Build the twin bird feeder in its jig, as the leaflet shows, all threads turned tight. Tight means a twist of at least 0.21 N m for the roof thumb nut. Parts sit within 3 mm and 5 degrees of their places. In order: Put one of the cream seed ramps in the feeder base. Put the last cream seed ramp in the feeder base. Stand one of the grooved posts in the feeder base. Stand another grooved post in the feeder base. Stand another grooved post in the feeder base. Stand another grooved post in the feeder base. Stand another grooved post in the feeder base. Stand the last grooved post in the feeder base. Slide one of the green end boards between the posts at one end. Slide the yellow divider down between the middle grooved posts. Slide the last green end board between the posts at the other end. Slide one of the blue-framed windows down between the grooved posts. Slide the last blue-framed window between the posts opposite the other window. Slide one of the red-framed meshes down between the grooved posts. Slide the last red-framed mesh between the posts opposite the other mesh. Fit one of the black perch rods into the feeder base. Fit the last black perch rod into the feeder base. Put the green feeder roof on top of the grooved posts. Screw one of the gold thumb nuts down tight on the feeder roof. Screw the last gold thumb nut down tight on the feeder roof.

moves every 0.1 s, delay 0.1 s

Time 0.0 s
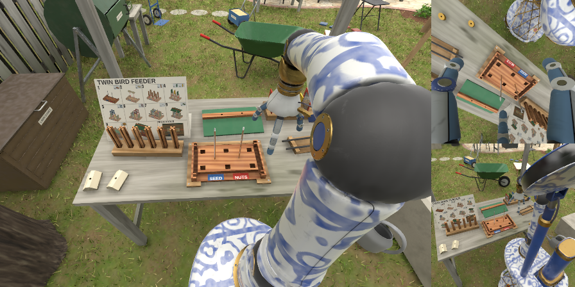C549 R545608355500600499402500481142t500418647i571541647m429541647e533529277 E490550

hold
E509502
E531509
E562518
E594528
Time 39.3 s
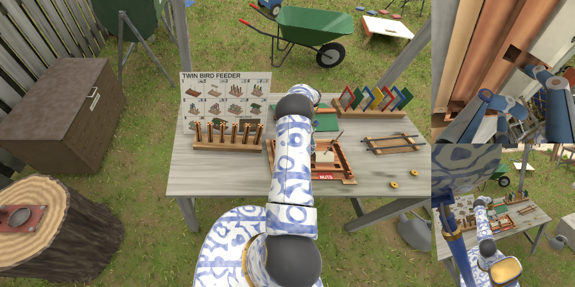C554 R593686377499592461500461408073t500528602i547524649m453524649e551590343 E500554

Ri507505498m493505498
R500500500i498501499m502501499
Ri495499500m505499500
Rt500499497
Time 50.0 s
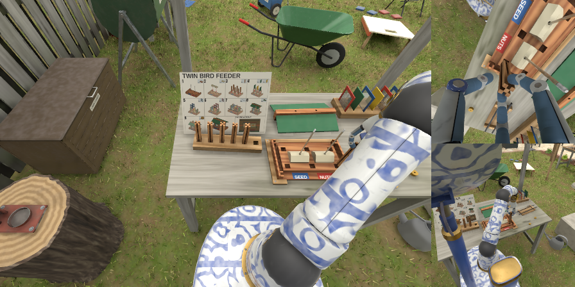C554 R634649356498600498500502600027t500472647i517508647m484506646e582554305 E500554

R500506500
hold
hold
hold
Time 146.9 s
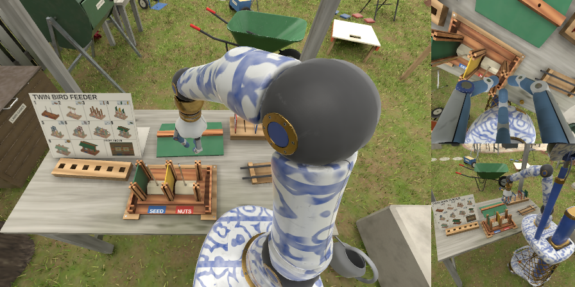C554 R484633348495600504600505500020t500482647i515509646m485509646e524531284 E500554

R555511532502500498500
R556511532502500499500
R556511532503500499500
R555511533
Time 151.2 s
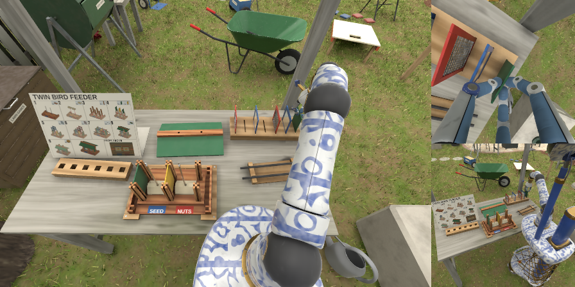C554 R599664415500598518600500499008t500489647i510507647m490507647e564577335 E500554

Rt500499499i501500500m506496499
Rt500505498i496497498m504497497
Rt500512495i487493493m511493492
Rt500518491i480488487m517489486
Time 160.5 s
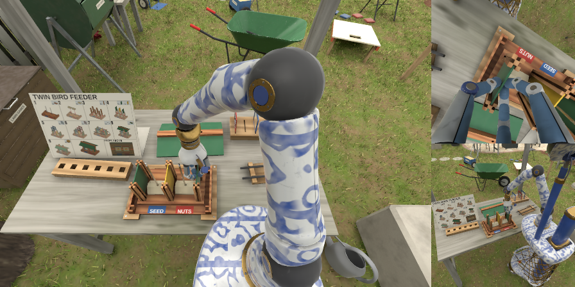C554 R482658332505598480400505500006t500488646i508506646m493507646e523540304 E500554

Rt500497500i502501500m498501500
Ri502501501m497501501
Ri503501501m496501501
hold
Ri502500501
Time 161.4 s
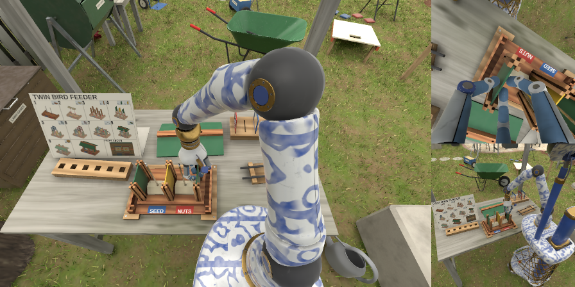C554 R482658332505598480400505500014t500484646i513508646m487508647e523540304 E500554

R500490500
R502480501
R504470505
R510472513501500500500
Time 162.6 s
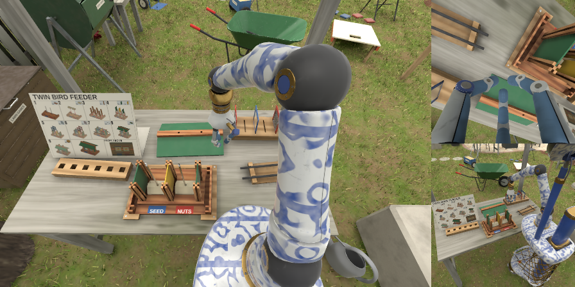C554 R507647365503599487400503501020t500482646i515509646m485509647e534542310 E500554

R540506552504500501500
R540505552505500501500
R540505552505500500500
R540505551505500500500
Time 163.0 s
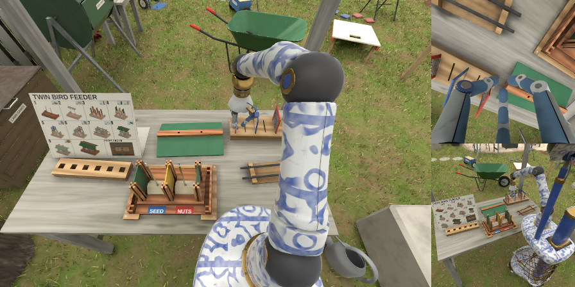C554 R525650388501600492400501501020t500482646i515509646m485509647e541551321 E500554

R539506551504500501500
R535506545504500501500
R528505537504500500500
R518506526
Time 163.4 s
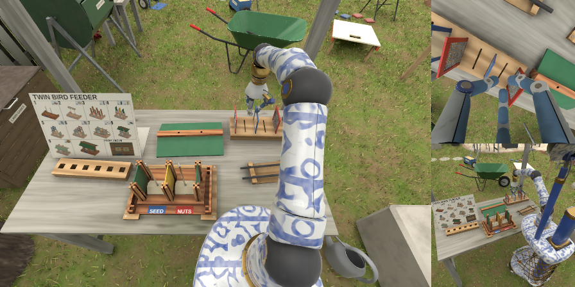C554 R542652409500600497400500501020t500482646i515509646m485509647e548567333 E500554

R510510514
R504509506502500500500
R501504502
hold
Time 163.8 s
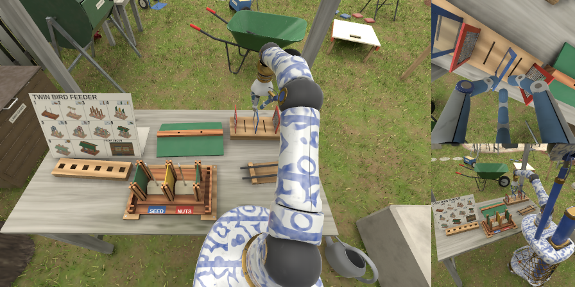C554 R548656417500600499400500501020t500482646i515509646m485509647e549575338 E500554

hold
hold
hold
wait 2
R500503498
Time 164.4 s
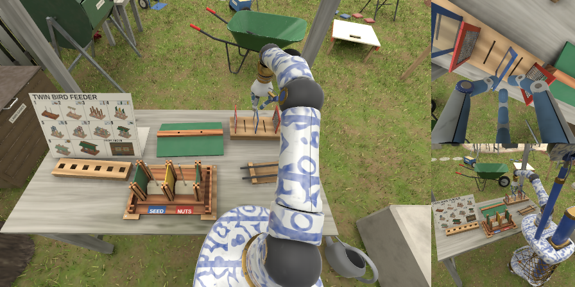C554 R548656417500600500400500501020t500482646i515509646m485509647e549575338 E500554

R500507495
R500512496
R500516498
R499515499
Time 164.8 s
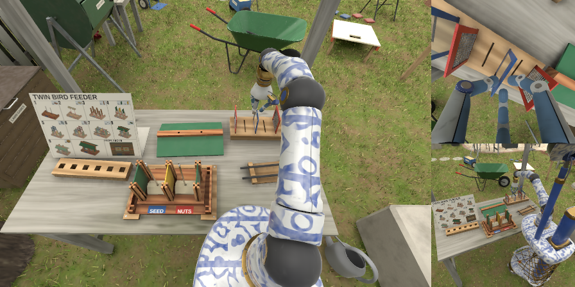C554 R548660416500600500400500501020t500482646i515509646m485509647e550575337 E500554

R500510499
R500505499
hold
hold
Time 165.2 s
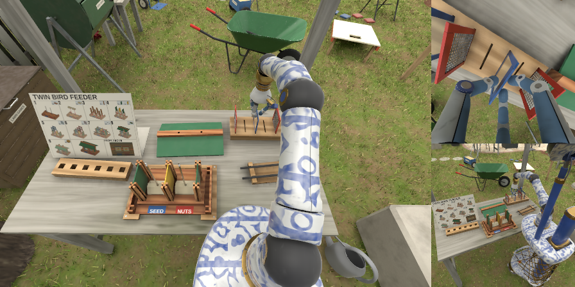C554 R548664415500600500400500501020t500482646i515509646m485509647e550576338 E500554

hold
Rt500504500i496498500m504497500
hold
Rt500504500i496498500m504497500
Rt500504500i496497500m505497500
Rt500504500i496497500m505497500
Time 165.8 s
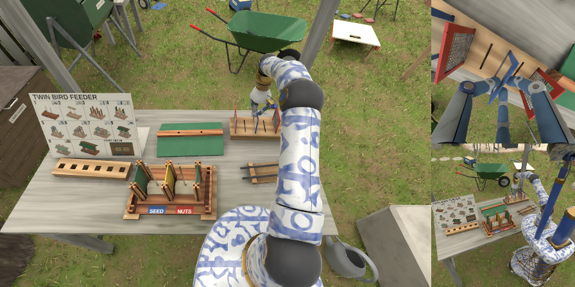C554 R548664415500600500400500501012t500486646i512507647m488507647e550576338 E500554

Rt500504500i496497500m505497500
R500500500t500499500i499500499m505497499
Rt500501499i498499498m503498498
Rt500508496i490494494m509494494
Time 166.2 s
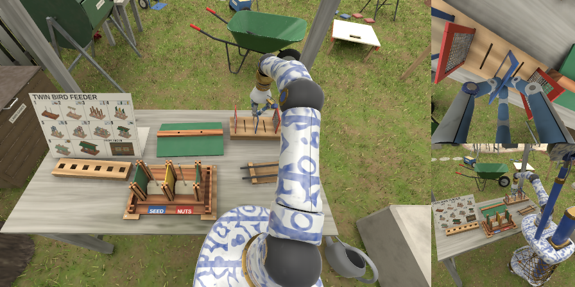C554 R548664416500600500400500501006t500487647i509506647m492505647e550576338 E500554

Rt500515492i483490489m516490488
Rt500518490i480488486m520487484
hold
Rm519488486
Rt500516491
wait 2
R500493500
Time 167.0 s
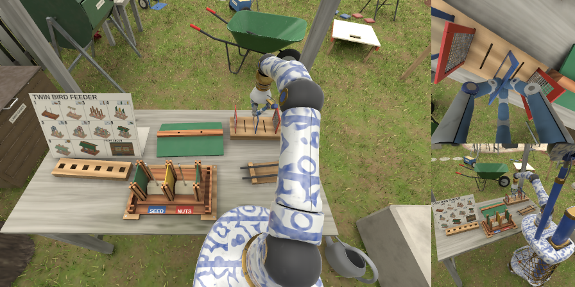C554 R548664415500600500400500501000t500489646i506504645m495504645e550576338 E500554

R500485500
R500475499
R499467498500501500500
R493457494500503500500
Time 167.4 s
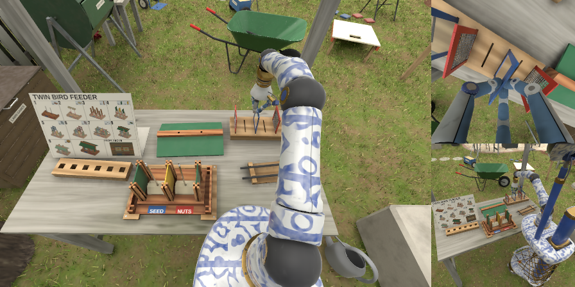C554 R548658415500600500400500501000t500489646i506504645m495504645e550573337 E500554

R486450488500505500500
R476453478499510500500
R466461470499515500500
R458471464499518500500
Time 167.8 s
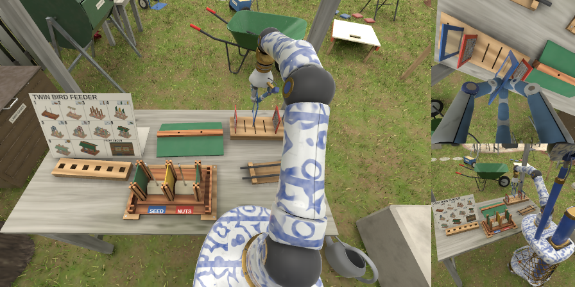C554 R541638410500600501401500510000t500489646i506504645m495504645e546561330 E500554

R455478460499519501500
R455481459499519501500
R454481459499520500500
R453481459499520500500
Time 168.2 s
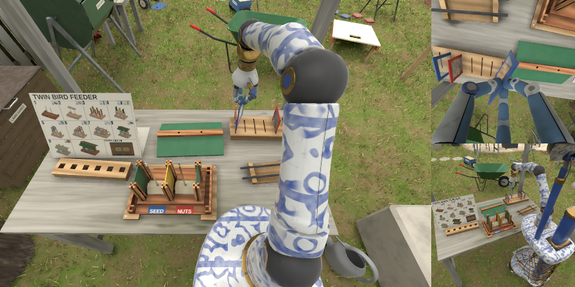C554 R522627393500600500407500537000t500489646i506504645m495504645e538546315 E500554

R453482459499520501500
R454482458499520501500
R454482459499519500500
R453481459499519500500
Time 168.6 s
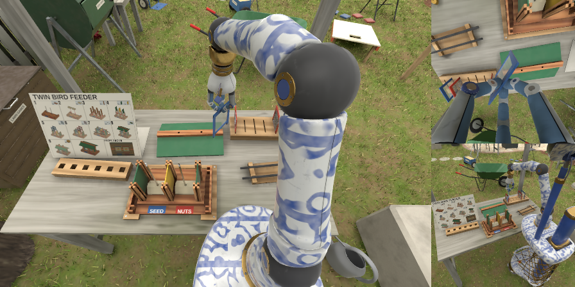C554 R502618375500600501423500564000t500489646i506504645m495504645e531537301 E500554

R453481459499520501500
R454482459499520501500
R454482459499519500500
R454481460499519500500
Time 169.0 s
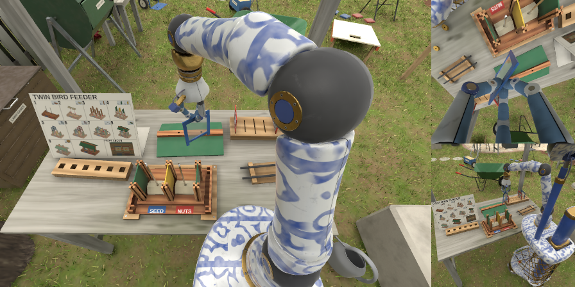C554 R482610356501600500445500584000t500489646i506504645m495504645e526533290 E500554

R454481459500520501500
R454483459500520501500
R454487459499519501500
R455501461499519500500
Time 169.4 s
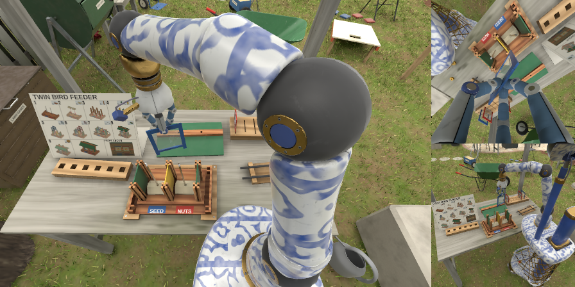C554 R461602338501600501473500596000t500489646i506504645m495504645e521532284 E500554

R459516464499518500500
R470532474500513501500
R484542485500507501500
R494537494499503501500
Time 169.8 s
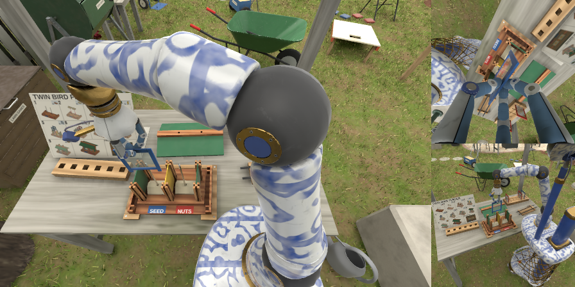C554 R444609323501600500497500600000t500489646i506504645m495504645e514534285 E500554

R498527499
R500518500
R501512500
R501506501
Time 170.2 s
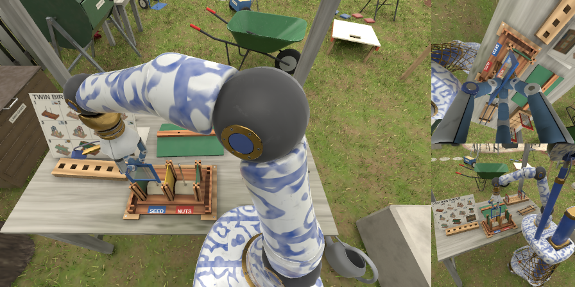C554 R442622321501600499500501600000t500489646i506504645m495504645e511535287 E500554

hold
hold
hold
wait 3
R500501499
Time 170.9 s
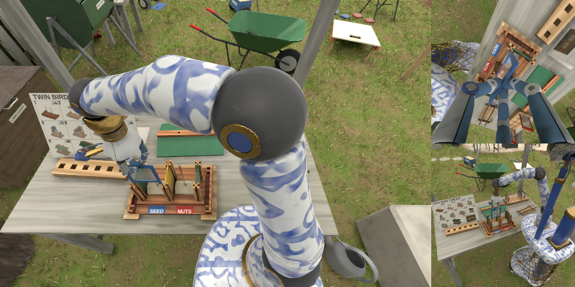C554 R442623321501600499500501600000t500489646i506504645m495504645e511535287 E500554

R500502499499500500500
R500501500
hold
hold
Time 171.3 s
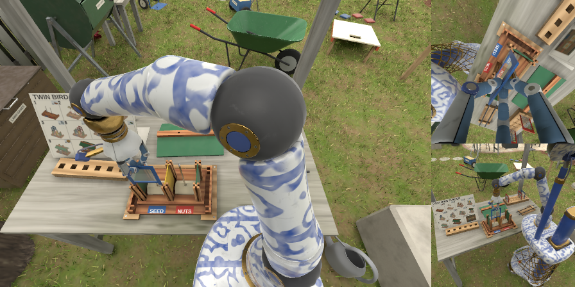C554 R442624321501600498500502600000t500489646i506504645m495504645e511536287 E500554

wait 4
R500502500
R500504500499500499500
R500504500
R500504500
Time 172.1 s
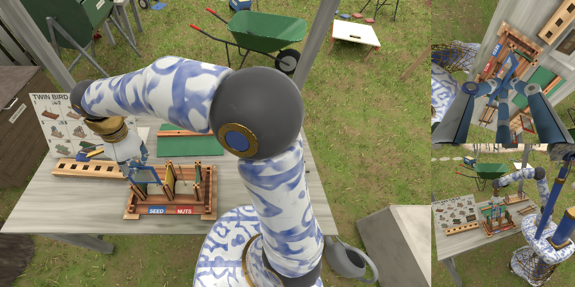C554 R442625321501600498500502600000t500489646i506504645m495504645e510536288 E500554

R501504500
R500503500
R500502500
hold
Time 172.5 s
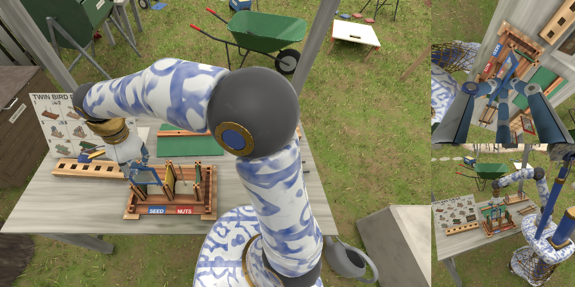C554 R442627321501600497500503600000t500489646i506504645m495504645e510536288 E500554

hold
R500499500
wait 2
R500507500
R500516500
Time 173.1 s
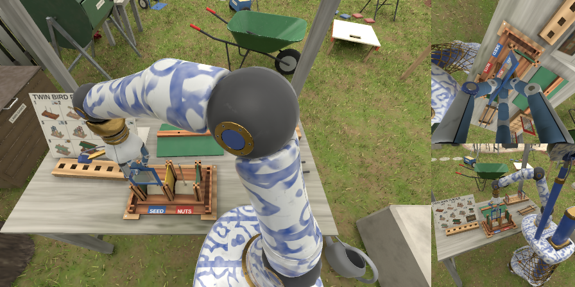C554 R442627321501600498500502600000t500489646i506504645m495504645e510536288 E500554

R500527500
R500537500
R500543500
R501543500
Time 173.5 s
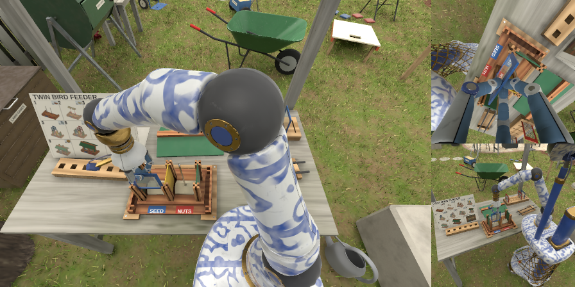C554 R442638321502600497500503600000t500489646i506504645m495504645e506539291 E500554

R501534500
R500525500
R500517500
R500511500
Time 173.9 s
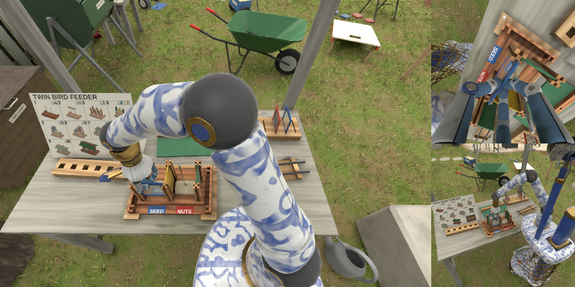C554 R442654321502600497500503600000t500489646i506504645m495504645e501543296 E500554

R501505500
hold
hold
hold
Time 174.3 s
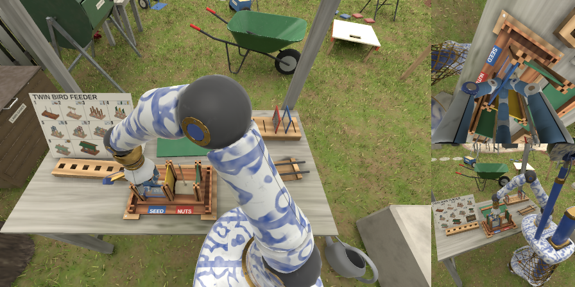C554 R442657321501600498500502600000t500489646i506504645m495504645e500544297 E500554

hold
Rt500508496i491494494m510494494
Rt500499500i499500500m501500500
Ri501500500m499500500
Rt500499500i501501500m499501500
Rt500499499i502501499m498501499
Rt500498499m498501499
hold
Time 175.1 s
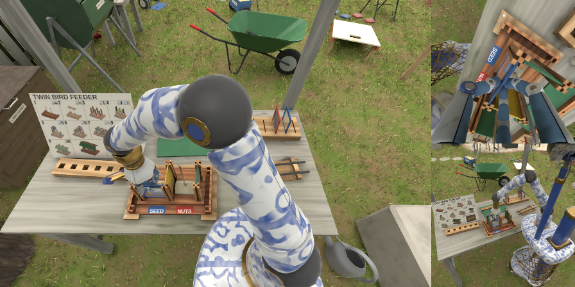C554 R442657321501600497500503600006t500486646i508506645m492506646e500544297 E500554

Ri501501500
Ri503501501m496502501
Rt500500501i504501502
R500500500i504501502
Rm498500501
